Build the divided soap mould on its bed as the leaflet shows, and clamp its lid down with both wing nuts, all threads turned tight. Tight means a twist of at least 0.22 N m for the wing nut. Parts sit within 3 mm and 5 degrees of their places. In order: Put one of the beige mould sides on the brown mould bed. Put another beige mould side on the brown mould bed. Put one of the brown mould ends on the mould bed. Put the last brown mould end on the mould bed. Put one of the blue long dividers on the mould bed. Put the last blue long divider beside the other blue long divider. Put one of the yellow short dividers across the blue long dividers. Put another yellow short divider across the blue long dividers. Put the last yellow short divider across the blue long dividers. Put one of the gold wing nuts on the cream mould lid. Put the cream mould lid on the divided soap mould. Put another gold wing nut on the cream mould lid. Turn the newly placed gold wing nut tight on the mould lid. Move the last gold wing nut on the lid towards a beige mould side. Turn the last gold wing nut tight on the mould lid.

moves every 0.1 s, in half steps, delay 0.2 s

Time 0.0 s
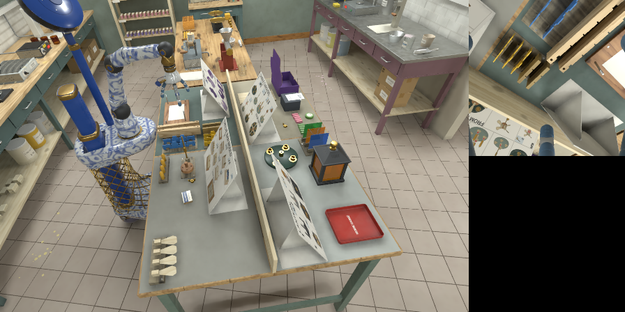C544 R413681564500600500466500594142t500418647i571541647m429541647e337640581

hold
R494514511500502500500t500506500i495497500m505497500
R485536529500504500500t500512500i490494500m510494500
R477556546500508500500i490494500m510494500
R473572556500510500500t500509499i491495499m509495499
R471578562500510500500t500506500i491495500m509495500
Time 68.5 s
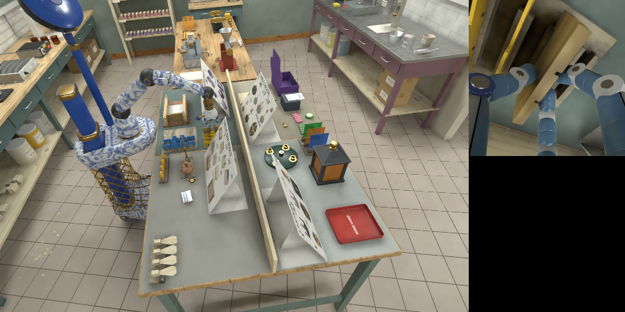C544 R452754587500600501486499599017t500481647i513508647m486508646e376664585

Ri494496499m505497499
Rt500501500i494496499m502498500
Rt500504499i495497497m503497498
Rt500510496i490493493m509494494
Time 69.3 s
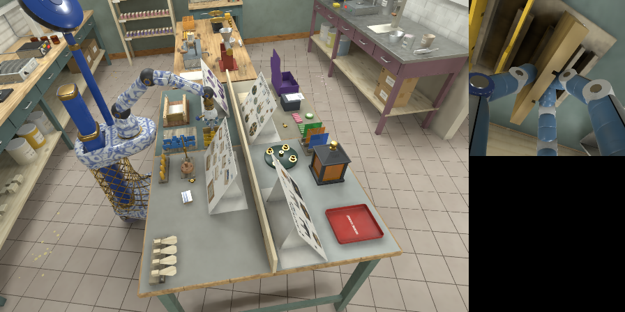C544 R452754587500600501486499599007t500481647i505504646m493505646e376664585

R497470503500502500500m516490489
R482454519500520500500i486488489
R467444538500540500500i483489487
R456438551500554500500
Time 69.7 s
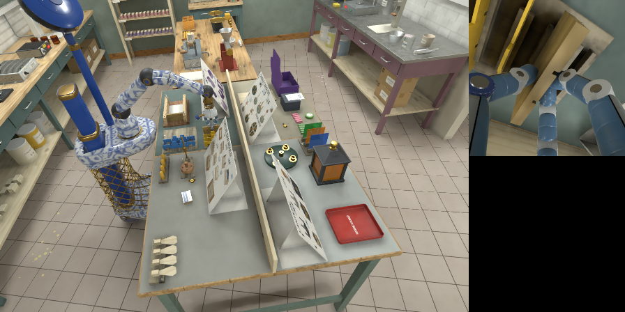C544 R451752587500600501487499599006t500482646i505504646m494505645e375663586

R452438558501562502500
R452440558501562502500
R450440558499562503500
R450440558499564503500
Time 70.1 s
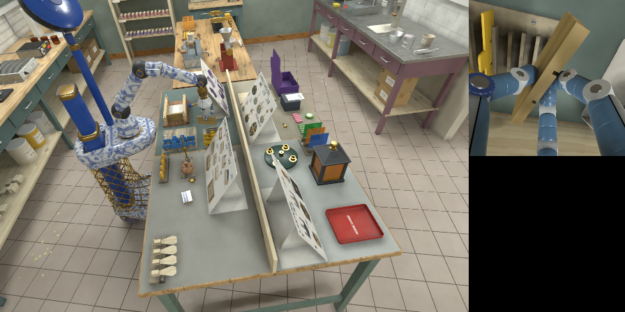C544 R443739597501600501524499597006t500482646i505504646m494505645e365653592

R448440559501564502500
R450440558501564502500
R450440558501562502500
R451444560501562502500
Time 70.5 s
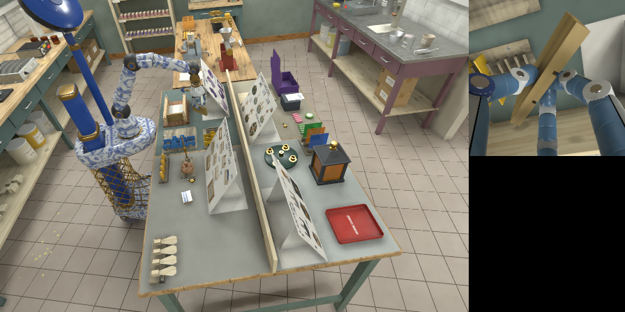C544 R432726610500600500565499576006t500482646i505504646m494505645e353646598

R448450559501564502500
R450462558501564502500
R450476558501562502500
R450490558501562502500
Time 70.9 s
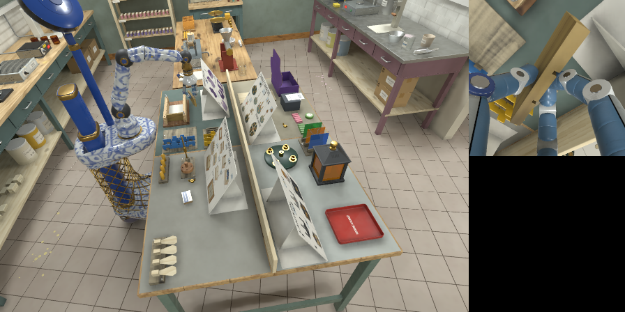C544 R421714622500600500593499538006t500482646i505504646m494505645e343642601

R448502559501564502500
R450516558500564500500
R452526558500562500500
R450532558501562502500
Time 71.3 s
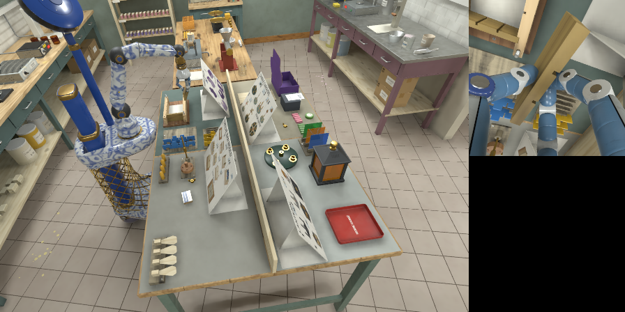C544 R410712635500600500600500491006t500482646i505504646m494505645e336640603

R450536558501562502500
R450536558500562500500
R450536558502562499500
R449536557502562499500
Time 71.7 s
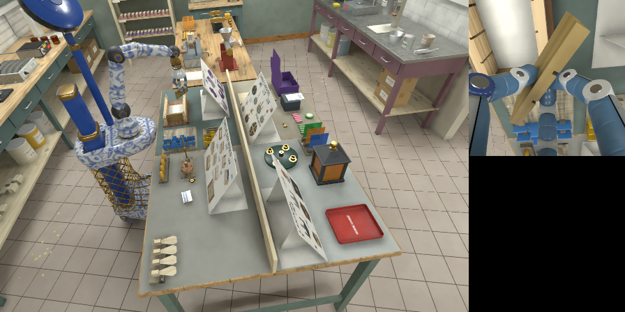C544 R399719647500600500585500447006t500482646i505504646m494505645e333639605

R449536557501564502500
R448536559501564502500
R452538558502562499500
R459538545502550499500
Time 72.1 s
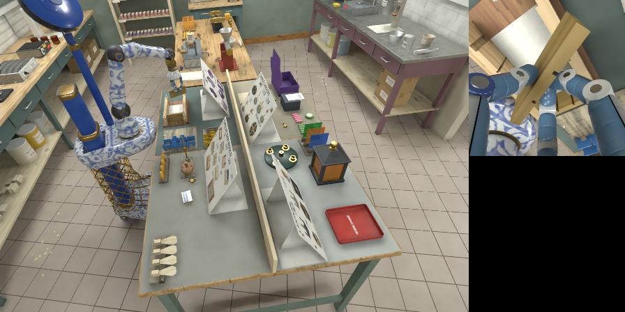C544 R388727660500600500552500415006t500482646i505504646m494505645e331639609

R469536532501536502500
R484524518501520502500
hold
hold
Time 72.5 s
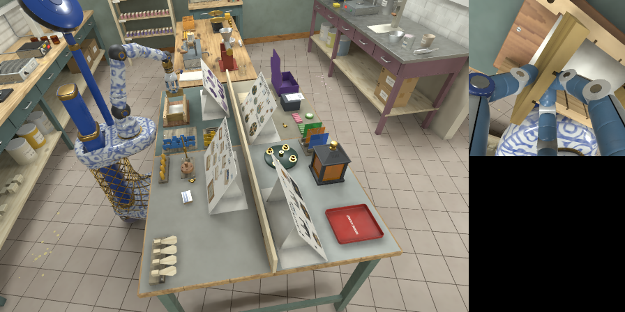C544 R379735670499600500517500401006t500482646i505504646m494505645e332640614

hold
R497502499500500504500
R495506498502500508500
R497508499
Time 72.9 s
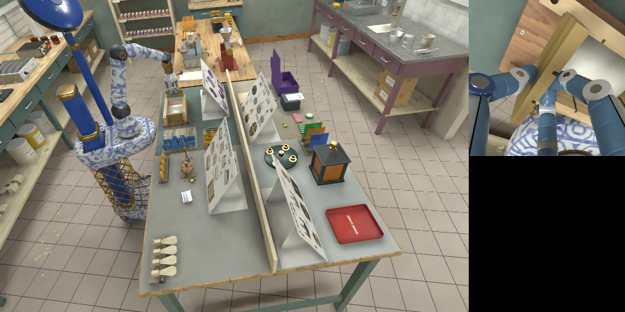C544 R379736671499600500514500401006t500482646i505504646m494505645e332641614

R499508498
R502506499
R504504500
R502502499499500498500
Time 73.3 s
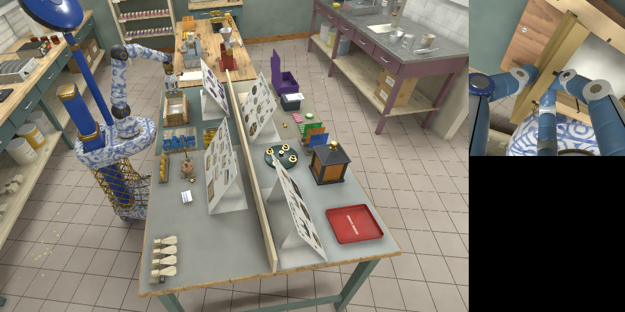C544 R378738671496600501514502401006t500482646i505504646m494505645e333641615

R497502499500500496500
R496504500501500493500
R497504499
R497502499501500497500
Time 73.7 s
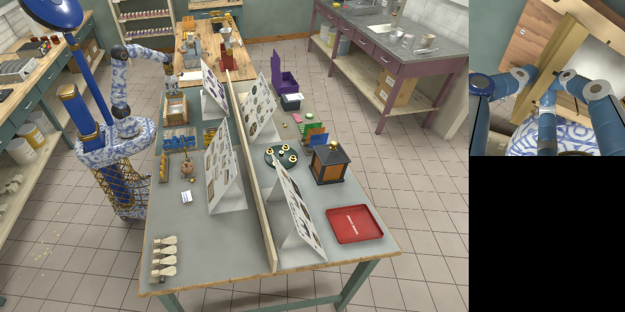C544 R378739671497600501514501401006t500482646i505504646m494505645e333641615

hold
hold
hold
R500510500
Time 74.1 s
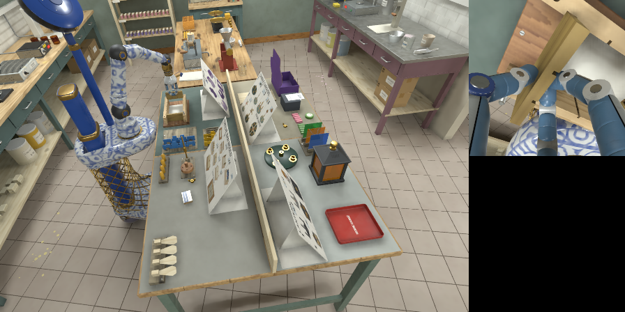C544 R378740671500600501514501401006t500482646i505504646m494505645e332641614

R500522500
R500528500
R500526500
R498526501
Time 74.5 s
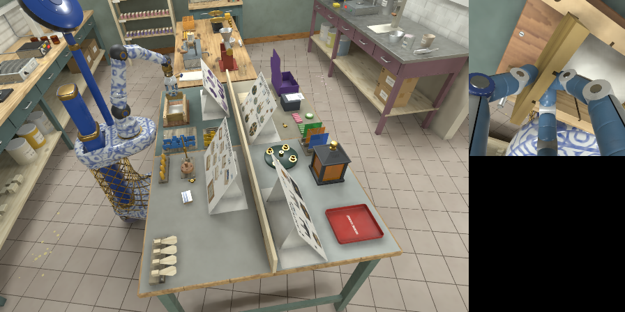C544 R378742671500600501514501401006t500482646i505504646m494505645e333641615

R498526501
R500526500
R500524500
R501520502
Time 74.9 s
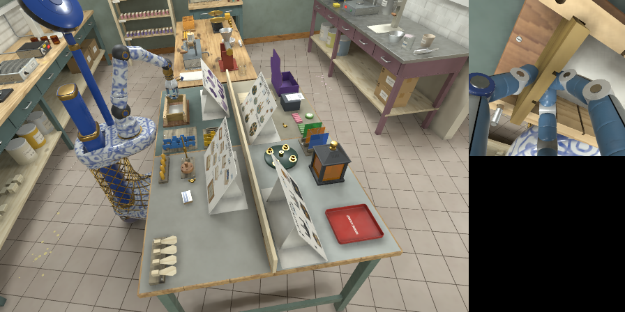C544 R378748671500600501514501401006t500482646i505505646m494505645e334642617

R500512500
R500506500
hold
hold
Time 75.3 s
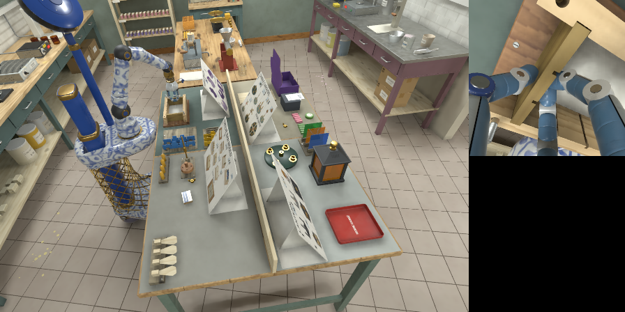C544 R378752671500600501514501401006t500482646i505505646m494505645e336643619

R500502500t500508497i491494495m508495495
Rt500499500i499500500m501500500
Ri501500500m499500500
Rt500499500i501501500m499501500
Rt500498499i502500499m498500499
Rt500498499i502501499m498501499
Rt500491499i513506499m489506500
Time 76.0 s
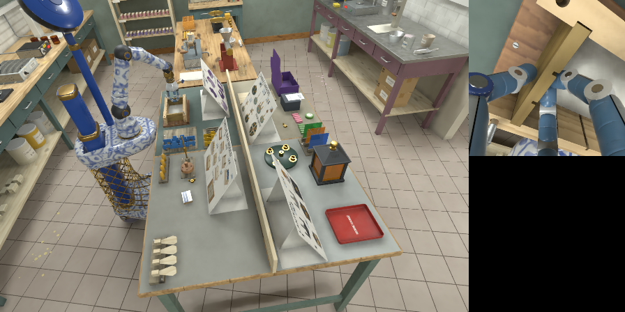C544 R378753671500600501514502401010t500480647i506506647m492506646e336643619

Rt500492501i518508500m486507501
R500500500t500495501i514506501m489505501
Rt500501501i506503501
R501498502497500499500t500504500i501500501
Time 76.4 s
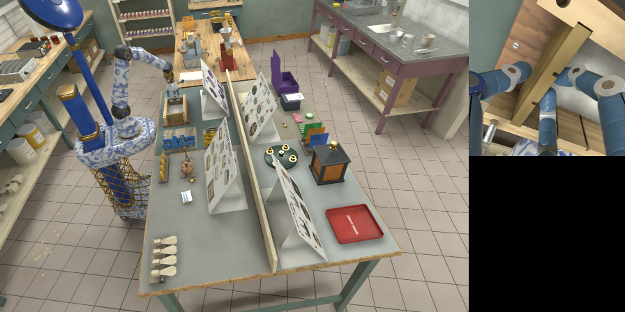C544 R378753671500600501514501401027t500473646i515510645m484510646e336643619

R500492504
R499474503
R501456493t500503500i498499500m502499500
R510454464t500505500i495497500m504498500
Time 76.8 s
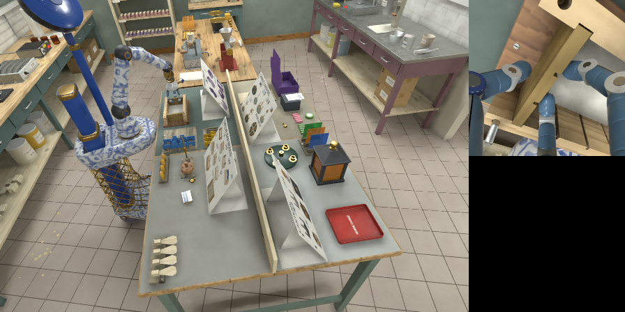C544 R378752672500600500514500401034t500475647i522513647m479512646e336643620

R518460434
R523466412t500503499i496498499m503498499
R527470401t500508497i491495496m509495496
R528480399t500501500i499500500m501499500
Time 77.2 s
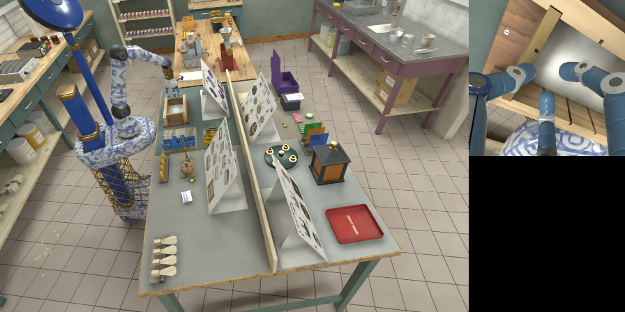C544 R380743664500600501514501401027t500479647i519511647m481511646e332640612

R527488397t500499501i501501501
R528494394i504502502
R528496394
R528500394t500499500m499501501
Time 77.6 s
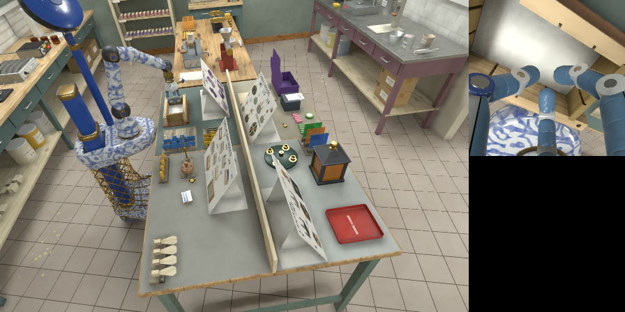C544 R386739643500600501514501401019t500482646i515509646m485509645e326637602

R529506396
R529508396
R528508394496500500500
R526510395
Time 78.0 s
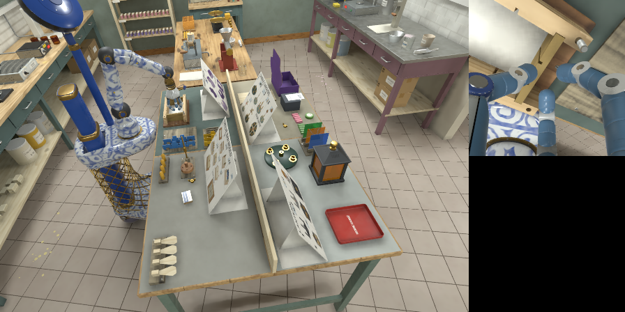C544 R392739620500600502514502401023t500480647i517510647m483510647e324637597

R527512397
R528512394
R529512396
R526514404
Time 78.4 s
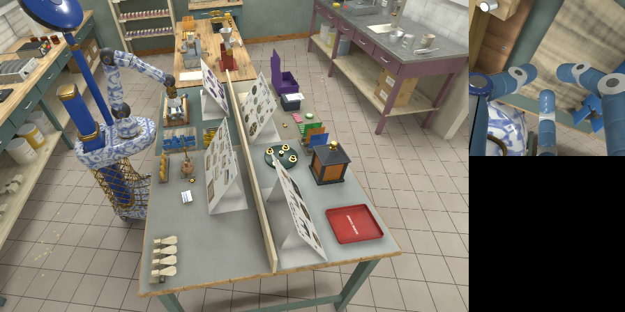C544 R397741598500600501514501401024t500480647i517510647m483510647e328637596

R524516409
R520518425
R515520442
R508514470
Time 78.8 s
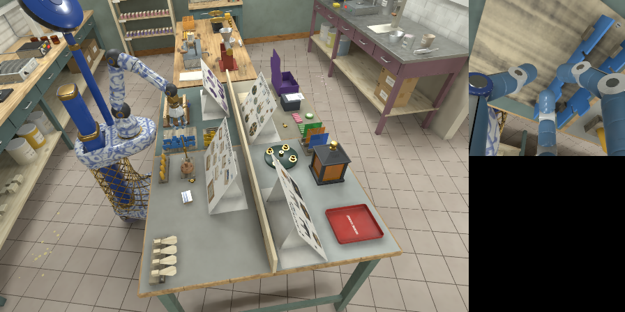C544 R403744577500600501514501401024t500480647i517510647m483510647e336639594

hold
hold
hold
R500514500
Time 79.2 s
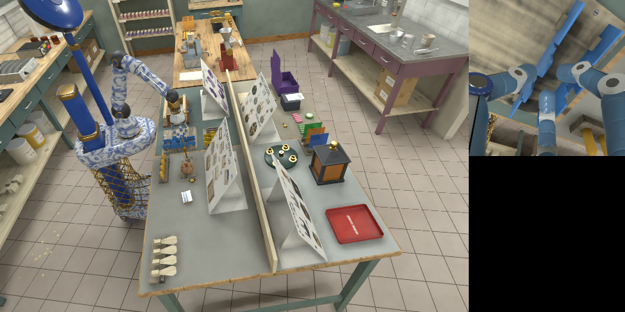C544 R405747569500600500514500401024t500480647i517510647m483510647e341641593

R501530497t500503500i498499500m503498500
R501534497t500505500i496498500m505497500
R499530498
R498516501t500505500i496497500m505497500
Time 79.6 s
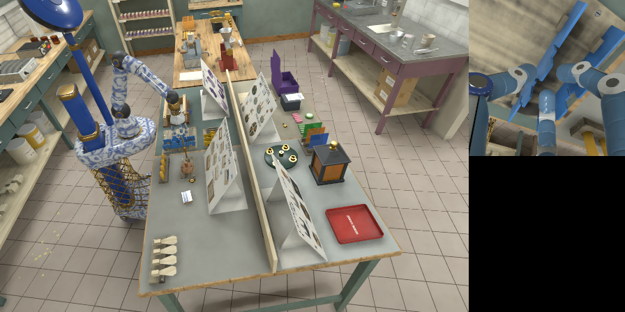C544 R405750568500600500514500401023t500481647i517510647m483510647e343641593

Rt500505500i496497500m505497500
R500500500t500505500i496497500m505497500
Rt500505500i495497500m505497500
Rt500501500i495497500m505497500
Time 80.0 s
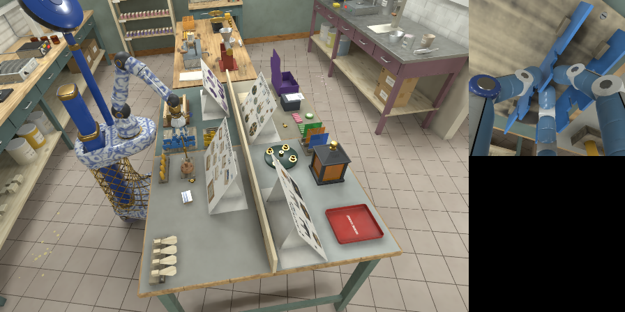C544 R405754568500600500514500401011t500487647i512507647m489507647e346642593

Rt500499499i495497499m501499499
Rt500499499i494496499
Rt500508497i494496496m507495496
Rt500513495i488493492m514491492
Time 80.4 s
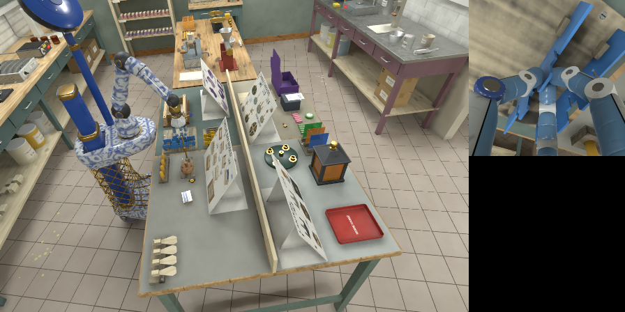C544 R405754568501600500514500401004t500488647i508505648m493505648e346642593

Rt500516493i484491488m518489488
Ri484490488
hold
R500496500
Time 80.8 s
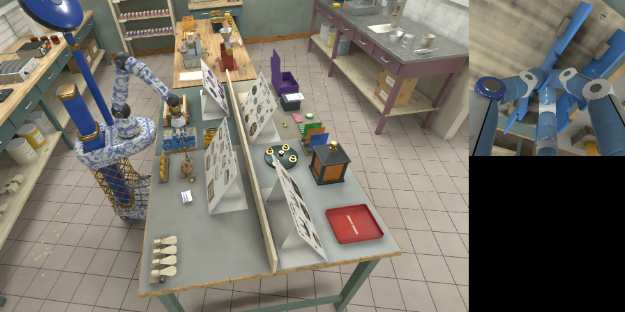C544 R405754568501600500514500401000t500490647i506504647m494504647e346642593

R500484500i485491489
R500468504500498500500
R495450522500488500500
R491440546500476500500
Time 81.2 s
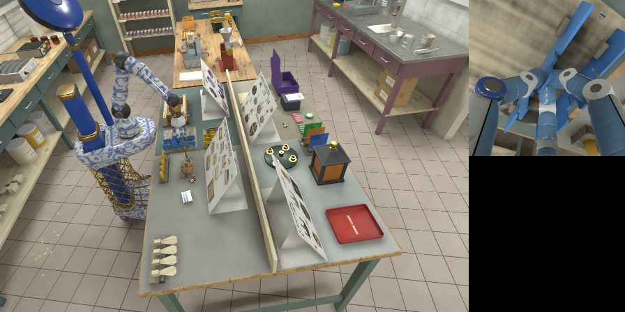C544 R405753568501600500514500401000t500490647i506504646m495504646e345642593

R485442571500464500500
R482450585498456501500
R479452593499452503500
R479454593501450502500
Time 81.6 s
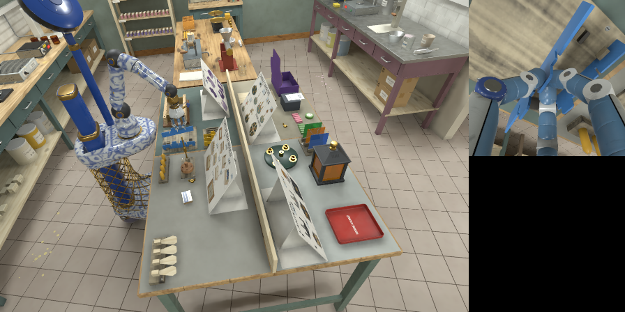C544 R403741577501600500530499405000t500490647i506504646m495504646e334639594

R479458593501450502500
R477462599501450502500
R478472600501448502500
R477482603501446502500
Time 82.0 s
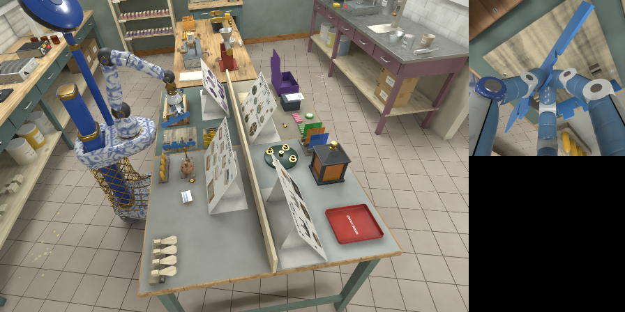C544 R399731597501600499562498422000t500490647i506504646m495504646e324637594

R478494605502446504500
R478504605503446503500
R477514603503446501500
R476520601501446502500
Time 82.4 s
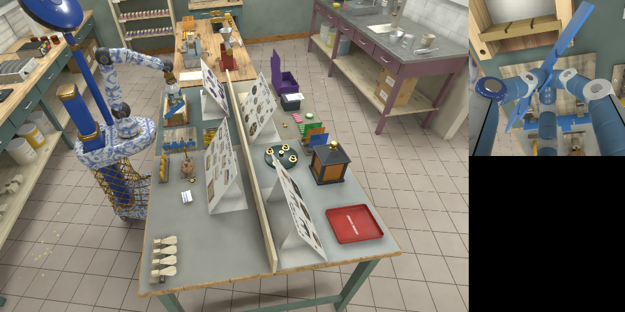C544 R394727619501600499588499452000t500491647i506504646m495504646e321636596

R476522601501446502500
R479522598503448501500
R481526577503460501500
R488528554502472499500
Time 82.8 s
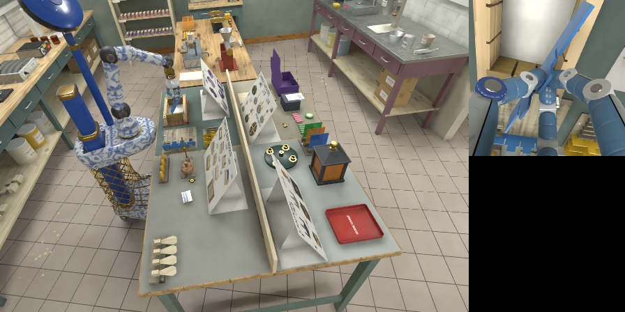C544 R389731642500600499600500491000t500490647i506504646m495504646e326637602

R495518527502486499500
R497506508
hold
hold
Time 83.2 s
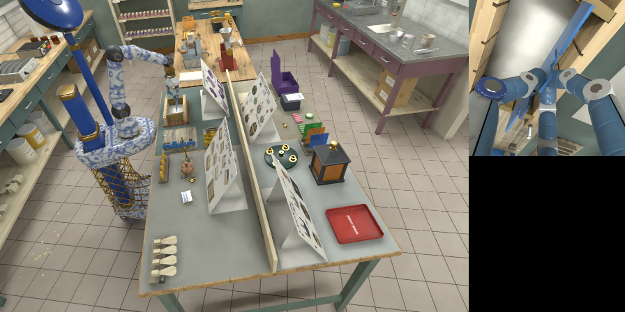C544 R386736654500600499599500513000t500490647i506504646m495504646e330639607

R503502501502500504500
R503504501501500506500
R503506501
R502506499
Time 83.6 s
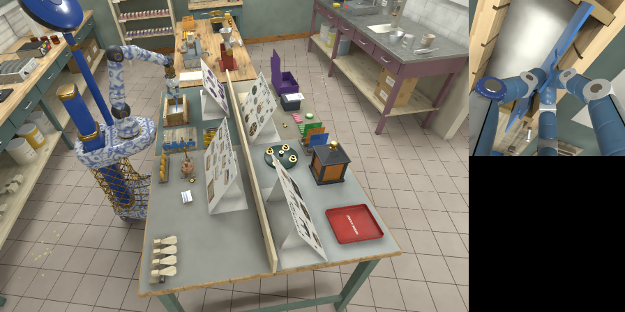C544 R386736654499600500599501514000t500490647i506504646m495504646e331639607

R500506496
R500504496
R499504498
R500504500497500499500
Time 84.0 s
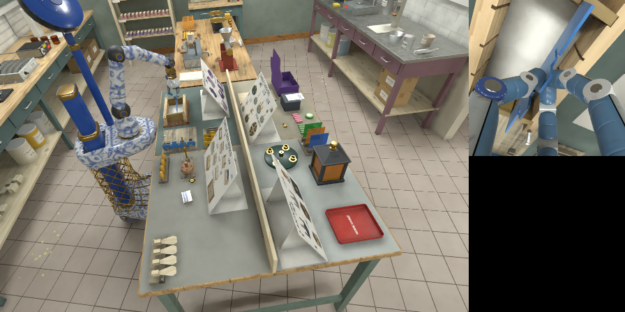C544 R386737654498600500599502513000t500490647i506504646m495504646e332639607

R501506502496500500500
R500506504496500500500
hold
hold
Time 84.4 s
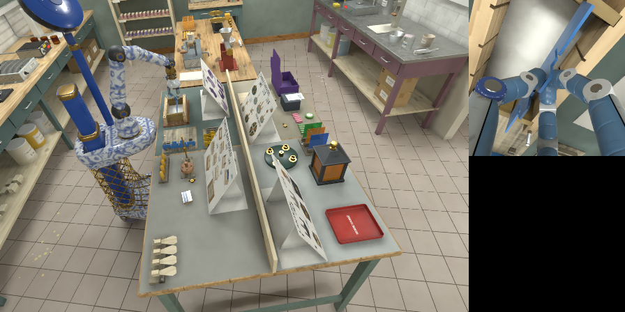C544 R386739654498600498599503513000t500490647i506504646m495504646e332639608

hold
R500510500
R500522500
R500528500
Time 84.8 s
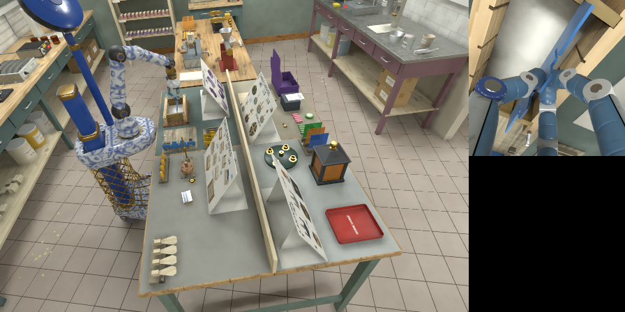C544 R386739654498600497599502513000t500490647i506504646m495504646e333640609

R500528500
R499526498
R500524500
R500526500
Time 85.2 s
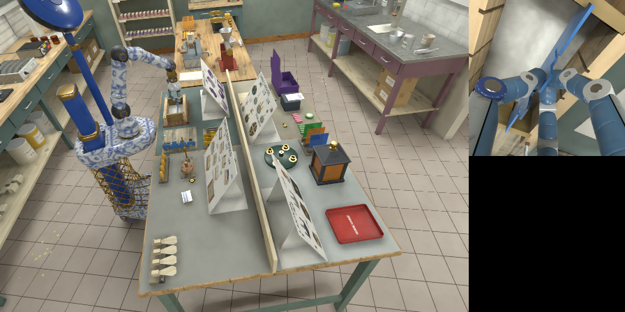C544 R386745654498600497599503513000t500490647i506504646m495504646e335641610

R500526500
R499520498
R500512500
R500506500
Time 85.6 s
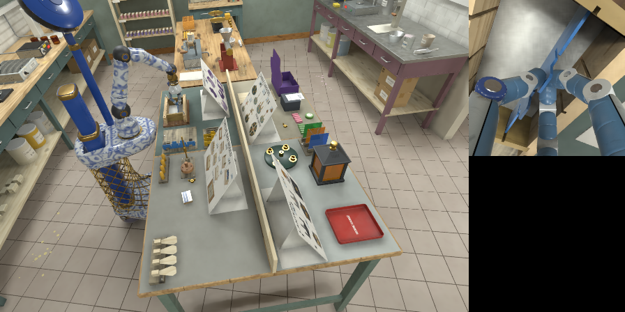C544 R386751654498600497599503513000t500490647i506504646m495504646e337642612

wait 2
R500502500t500507497i492495495m508495495
R500504500t500501500i499500500m501500500
Rt500499500i501500500m499500500
Rt500498500i501501500m499500500
Rt500498499i502501499m498500499
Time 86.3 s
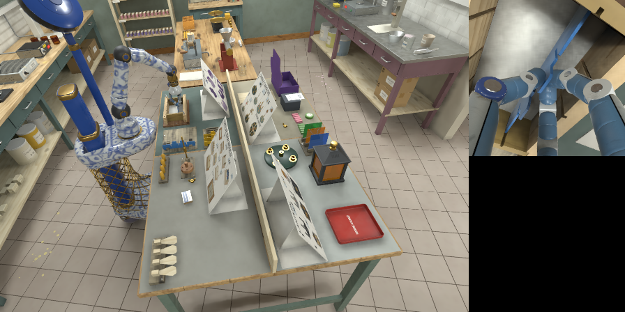C544 R386752654498600497599502513001t500490647i506505646m494505647e338642613

Rt500498499i502501499m498501499
Rt500492500i507503500m492504500
Rt500493500m491504500
R500496500t500496500m493503501
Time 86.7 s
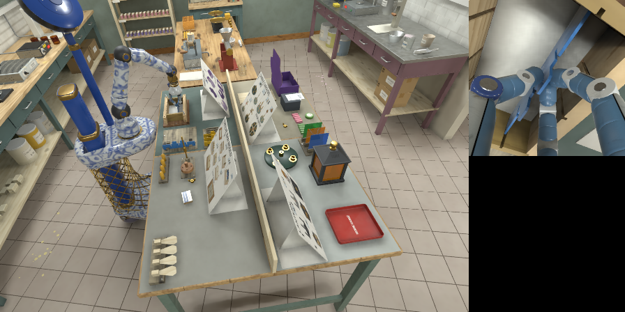C544 R386752654498600497599502513006t500487647i508506646m492506646e338642613

R500482500i503501500m497501500
R500466496500502500500t500499500i503502500m498501500
R506460471500512500500m498501500
R514460440499526498500i502501500
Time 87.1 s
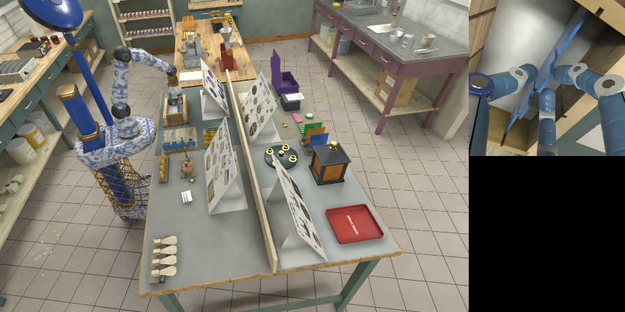C544 R386751654498600497599502513020t500481647i514509646m485509647e337642612

R517466417499538498500
R518470406499542498500
R522476404499544498500
R521482402500544500500
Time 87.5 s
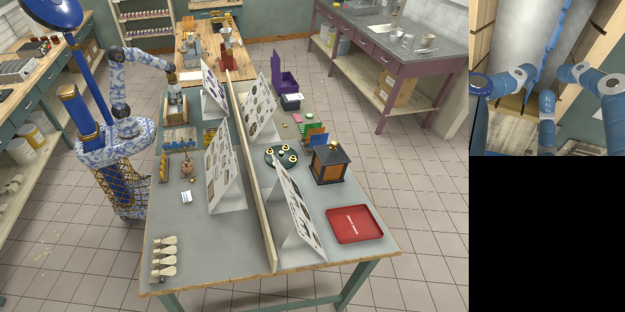C544 R388743643499600498600501496023t500480647i517510646m483510647e332639606

R520488400500544500500
R521494398497546499500
R522500400497546499500
R520506400497544499500
